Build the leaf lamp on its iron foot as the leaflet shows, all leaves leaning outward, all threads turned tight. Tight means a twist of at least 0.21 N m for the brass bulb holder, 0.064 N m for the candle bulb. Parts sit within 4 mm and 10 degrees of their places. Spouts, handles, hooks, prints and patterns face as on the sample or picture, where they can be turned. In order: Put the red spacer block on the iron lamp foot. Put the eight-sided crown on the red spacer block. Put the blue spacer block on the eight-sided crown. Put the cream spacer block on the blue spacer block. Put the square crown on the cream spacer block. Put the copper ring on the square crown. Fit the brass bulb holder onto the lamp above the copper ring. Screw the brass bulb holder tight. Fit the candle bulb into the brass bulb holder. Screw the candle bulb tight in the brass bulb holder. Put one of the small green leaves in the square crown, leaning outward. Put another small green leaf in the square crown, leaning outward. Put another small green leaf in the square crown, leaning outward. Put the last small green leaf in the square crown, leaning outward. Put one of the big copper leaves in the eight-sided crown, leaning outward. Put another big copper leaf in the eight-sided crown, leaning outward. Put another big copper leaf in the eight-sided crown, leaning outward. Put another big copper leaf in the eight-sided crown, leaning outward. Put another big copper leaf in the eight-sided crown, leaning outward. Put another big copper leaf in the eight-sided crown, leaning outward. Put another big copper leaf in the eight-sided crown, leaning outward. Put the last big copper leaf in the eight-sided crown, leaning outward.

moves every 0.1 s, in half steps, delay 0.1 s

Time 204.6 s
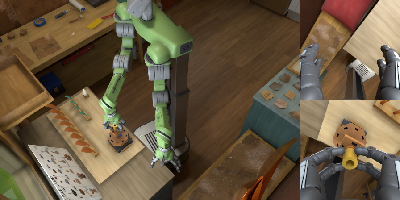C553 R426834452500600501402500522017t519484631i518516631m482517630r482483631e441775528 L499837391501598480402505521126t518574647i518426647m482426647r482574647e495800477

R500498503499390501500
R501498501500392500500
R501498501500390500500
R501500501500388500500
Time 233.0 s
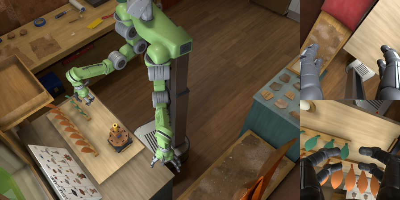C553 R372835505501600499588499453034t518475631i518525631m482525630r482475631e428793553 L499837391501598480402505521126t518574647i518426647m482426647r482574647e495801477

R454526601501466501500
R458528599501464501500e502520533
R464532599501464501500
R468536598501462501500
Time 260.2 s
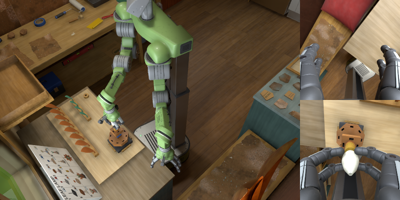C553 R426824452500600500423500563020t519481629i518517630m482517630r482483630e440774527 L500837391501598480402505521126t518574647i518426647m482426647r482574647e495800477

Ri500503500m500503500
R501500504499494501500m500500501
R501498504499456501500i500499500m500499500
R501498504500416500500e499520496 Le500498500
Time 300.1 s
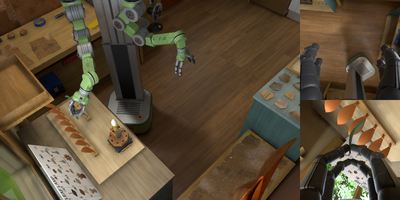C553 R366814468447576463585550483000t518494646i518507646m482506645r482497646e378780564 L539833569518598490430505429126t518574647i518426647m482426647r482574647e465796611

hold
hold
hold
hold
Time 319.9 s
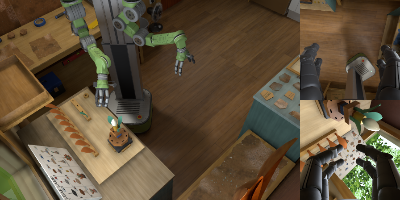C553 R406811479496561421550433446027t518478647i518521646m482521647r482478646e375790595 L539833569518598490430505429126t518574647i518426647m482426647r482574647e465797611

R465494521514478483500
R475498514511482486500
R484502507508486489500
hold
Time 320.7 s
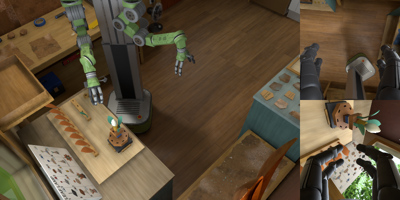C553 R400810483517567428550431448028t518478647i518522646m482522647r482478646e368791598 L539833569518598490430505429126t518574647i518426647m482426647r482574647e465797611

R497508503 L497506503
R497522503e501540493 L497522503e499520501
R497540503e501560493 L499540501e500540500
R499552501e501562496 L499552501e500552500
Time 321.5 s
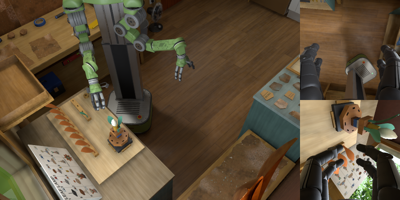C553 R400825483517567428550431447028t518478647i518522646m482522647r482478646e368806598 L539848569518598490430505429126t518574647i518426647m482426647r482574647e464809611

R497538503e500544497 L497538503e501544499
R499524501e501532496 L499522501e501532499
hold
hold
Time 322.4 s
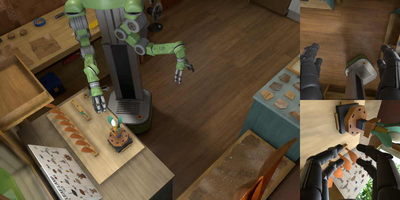C553 R400832483517567428550431447028t518478647i518522646m482522647r482478646e368815597 L539855569518598490430505429126t518574647i518426647m482426647r482574647e465818611

R444446514500498500500
R415468523500494500500
R407498526499482501500
R415516523494470503500
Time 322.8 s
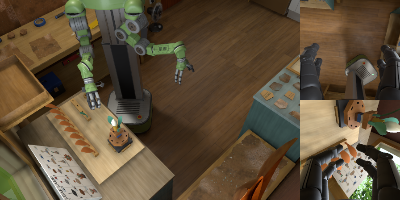C553 R390824485518567428551431448028t518478647i518522646m482522647r482478646e365814599 L540855569518598490430505429126t518574647i518426647m482426647r482574647e465818611

R427526517492462503500
R436530513490462501500
R443530512489462503500
R449534512487462501500
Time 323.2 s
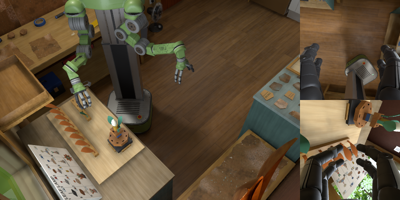C553 R375828489534564431563430466028t518478647i518522646m482522647r482478646e359817603 L539855569518598490430505429126t518574647i518426647m482426647r482574647e465818611

R452532512487462501500
R453532510484464501500
R458530509483464500500
R460532509483464500500
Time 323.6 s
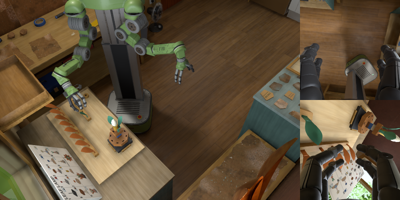C553 R366834491551558437569429490028t518478647i518522646m482522647r482478646e354820602 L539855569518598490430505429126t518574647i518426647m482426647r482574647e465818611

R463532506483466500500
R467534504482466499500
R475534503479466499500
R479532502479468499500
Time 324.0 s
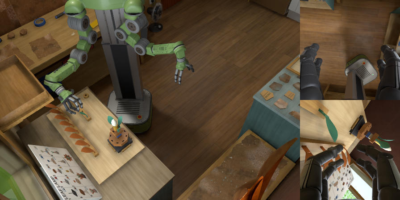C553 R359841492566551445568429516028t518478647i518522646m482522647r482478646e348822596 L539855569518598490430505429126t518574647i518426647m482426647r482574647e465818611

R487530499480470497500
R494528497480472497500
R503522494483478497500
R510514493486484497500
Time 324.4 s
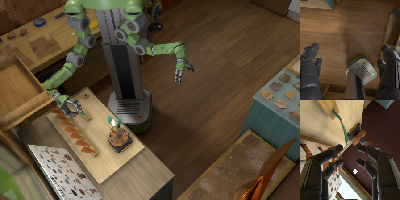C553 R356848492578542454560432541028t518478647i518522646m482522647r482478646e343823589 L539855569518598490430505429126t518574647i518426647m482426647r482574647e465818611

hold
R504502501
Re500514497
hold
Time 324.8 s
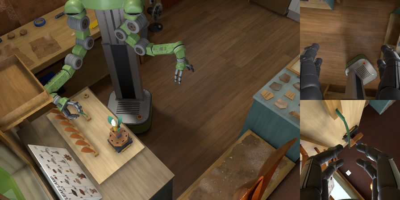C553 R358850491582538457556434550028t518478647i518522646m482522647r482478646e341823586 L539855569518598490430505429126t518574647i518426647m482426647r482574647e465818611

hold
R506508503t500503500i500497500m500497500r500502500
R511514506t500505500i500495500m500494500r500504500
R510512507499500499500t500505500r500504500
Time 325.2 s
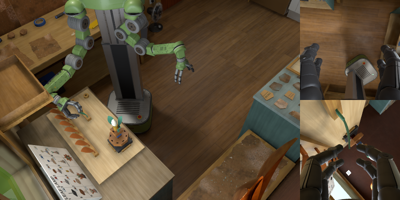C553 R358850491582538457556434549027t518479647i518521646m482522647r482478646e341824586 L539855569518598490430505429126t518574647i518426647m482426647r482574647e465818611

Rt500505500i500495500m500494500r500504500
R501502504t500505500i500495500m500494500r500504500
R500500503t500505500i500495500m500494500r500504500
Rt500505500i500495500m500494500r500504500
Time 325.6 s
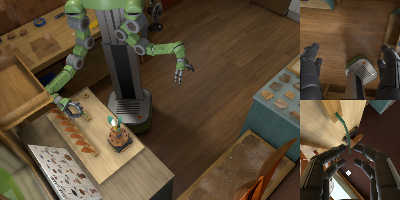C553 R359852491582537457556434550014t518485647i518515647m482515647r482483646e342825587 L539855569518598490430505429126t518574647i518426647m482426647r482574647e465818611

Rt500505500i500495500m500494500r500504500
Rt500505500i500495500m500494499r500504500
Rt500505500i500495500m500495499r500504500
Rt500501500i500499500r500504500
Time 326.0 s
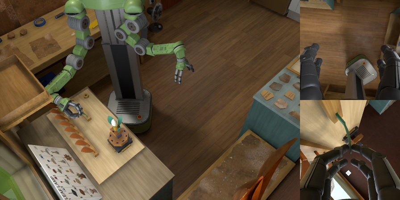C553 R359852491582537457556434550003t518491647i518510647m482508647r482487646e342825587 L539855569518598490430505429126t518574647i518426647m482426647r482574647e465818611

Rt500499499m500498500r500505500
Rt500499499r500505500
Rr500505500
Rt500504498i500493497m500494497r500505497
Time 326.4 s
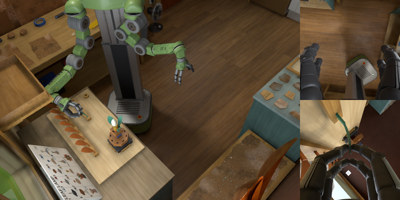C553 R359852491582537457556434550003t518491647i518510647m482505647r482491647e342825587 L539855569518598490430505429126t518574647i518426647m482426647r482574647e465818611

Rt500513495i500481491m500482491r500517491
Rt500520489i500471483m500472482r500527483
R500496503t500522488i500469481m500470480r500530481
R500484503
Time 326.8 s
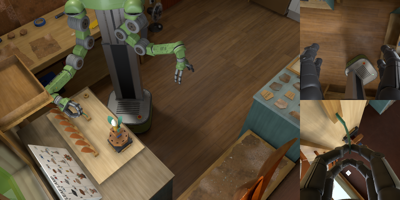C553 R359852491582537457556434550000t518493646i518507646m482503646r482493646e342825587 L539855569518598490430505429126t518574647i518426647m482426647r482574647e465818611

R499472501
R500468500r500529482
R500472500
R507474507
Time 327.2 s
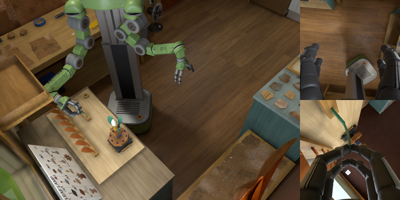C553 R359847491582537457556434550000t518493646i518507646m482503646r482494646e342824587 L539855569518598490430505429126t518574647i518426647m482426647r482574647e465818611

R516474515497502500500
R535468521496504499500
R554458517493504499500
R572446495490506496500
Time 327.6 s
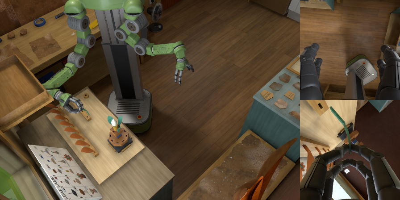C553 R364841494581536455557435550000t518493646i518507646m482503646r482494646e345825591 L539855569518598490430506429126t518574647i518426647m482426647r482574647e465818611

R580442470487508496500
R580440447487508496500
R575440433489508497500
R569440425489508497500
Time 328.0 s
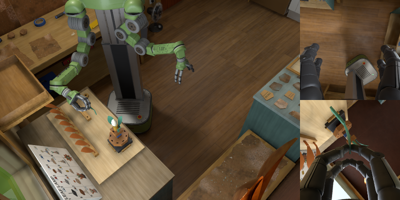C553 R380830486580531448558437552000t518493646i518507646m482503646r482494646e351825593 L539855569518598490430505429126t518574647i518426647m482426647r482574647e465818611

R566442422489506497500
R562444420489506497500
R559446418489506497500
R556450412490502496500
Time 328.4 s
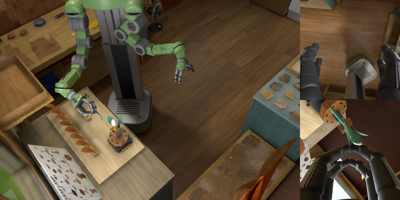C553 R393818470578525443559440554000t518493646i518507646m482503646r482494646e354821582 L539855569518598490430505429126t518574647i518426647m482426647r482574647e465818611

R553454409491498494500
R553466409493492493500
R553484415496488490500
R545500440497486489500
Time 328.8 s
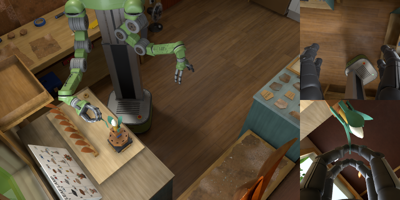C553 R405810451581519445554441560000t518493646i518507646m482503646r482494646e357812565 L539855569518598490430505429126t518574647i518426647m482426647r482574647e465818611

R532506467499486490500
R516506490
R503498500500498497500
hold
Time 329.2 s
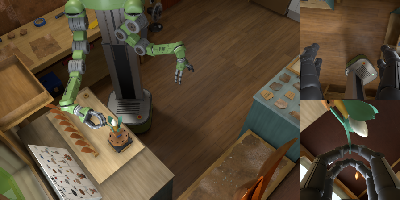C553 R412811445586514452546438564000t518493646i518507646m482503646r482494646e359803553 L539855569518598490430505429126t518574647i518426647m482426647r482574647e465818611

hold
R499504501500498500500
R499508501500496497500
R496510504
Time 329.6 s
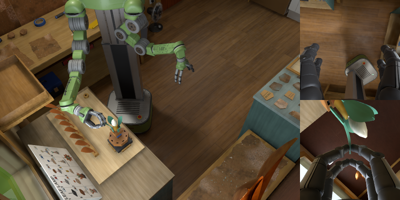C553 R412812445587513452545438564000t518493646i518507646m482503646r482494646e359803553 L539855569518598490430505429126t518574647i518426647m482426647r482574647e465818611

R494510509
R493504510
R493500510501500501500
R497498506504500504500
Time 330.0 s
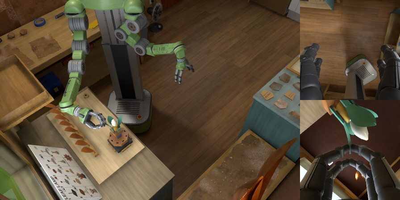C553 R411814446587512453544437565000t518493646i518507646m482503646r482494646e358804553 L539855569518598490430505429126t518574647i518426647m482426647r482574647e465818611

R501498499509500508500
R511498489517500514500
R520498480523500520500
R523500477524500521500
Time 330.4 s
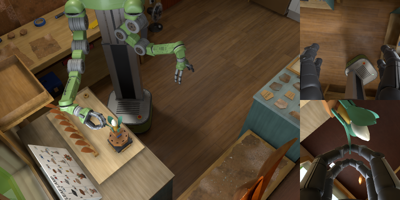C553 R412814444586522454548435559000t518493646i518507646m482503646r482494646e359801551 L539855569518598490430505429126t518574647i518426647m482426647r482574647e465818611

R520502480523500520500
R510500490513500513500
hold
hold
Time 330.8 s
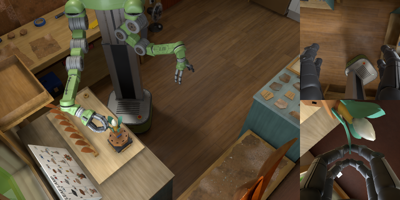C553 R415815440583537459555434551000t518493646i518507646m482503646r482494646e362787544 L539855569518598490430505429126t518574647i518426647m482426647r482574647e465818611

R499496504500502500500
R499498504
hold
R497500503
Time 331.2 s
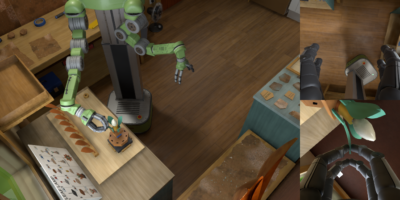C553 R415815441583537458556434551000t518493646i518507646m482503646r482494646e362788544 L539855569518598490430505429126t518574647i518426647m482426647r482574647e465818611

R500510503
R500520503t500516491i500477487m500477486r500523487
R500516503t500506497i500492496m500492496r500508496
Rt500499500i500501500m500501500r500499500
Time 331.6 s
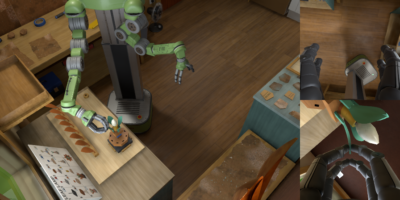C553 R416818440583538458556434551000t518493646i518507646m482503646r482493646e362789544 L539855569518598490430505429126t518574647i518426647m482426647r482574647e465818611

Rt500499500i500501500m500501500r500499500
Rt500498500i500501500m500501500r500499500
R499500504t500498500i500501500m500502500r500498500
Rt500495500i500504500m500506500r500496500
R499498504t500495500i500504500m500507500r500496500
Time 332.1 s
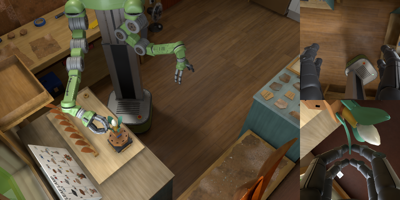C553 R416819440583538458556434551005t518490646i518510647m482506646r482490646e362789544 L539855569518598490430505429126t518574647i518426647m482426647r482574647e465818611

Rt500497500m500507500r500496500
hold
hold
hold
R490498516499502501500
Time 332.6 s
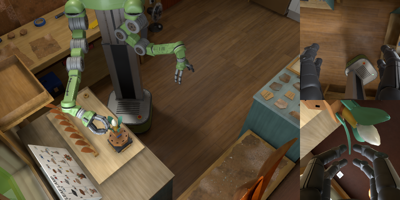C553 R416818440583537458556434551012t518486646i518514647m482514646r482486646e362789544 L539855569518598490430505429126t518574647i518426647m482426647r482574647e465818611

R479498533497506500500
R464500554496510499500
R452500571494512497500t500497500i500503500m500502500r500497500
R441506585494512497500t500492500i500508500m500508500r500492500
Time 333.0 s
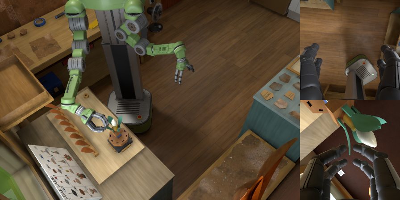C553 R412818445581537454558435549012t518486646i518514647m482514646r482486646e360798552 L539855569518598490430505429126t518574647i518426647m482426647r482574647e465818611

R433512591494512497500t500491500i500509500m500509500r500492500
R424518591493510496500
R421522588493508496500i500503500
R420526584494504494500
